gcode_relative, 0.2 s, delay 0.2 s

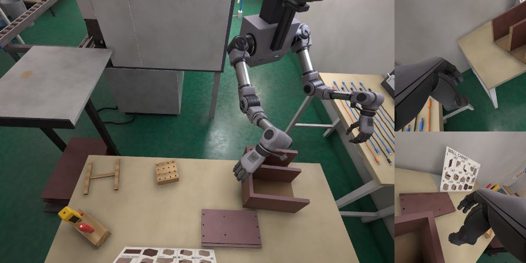R 671 -475 1010, 2 -5 -100, 27 -96 5, 63, tips 15 8 124, 24 85 126, 5 86 125, -14 86 122, -36 86 109. L 675 206 978, -6 -14 -99, -92 39 0, 36, tips 15 -21 124, 23 -72 125, 5 -72 125, -13 -73 121, -34 -74 109. Base. Camera 939 -869 1855, -55 26 -79, 38 92 3

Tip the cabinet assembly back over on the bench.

T1 G91 G1 X0.0 Y0.0 Z0.0 A0.0 B0.0 C0.0 S62.8
T2 G91 G1 X0.0 Y0.0 Z0.0 A0.0 B0.0 C0.0 S36.6
M100 (base) -0.1 0.4 0.1
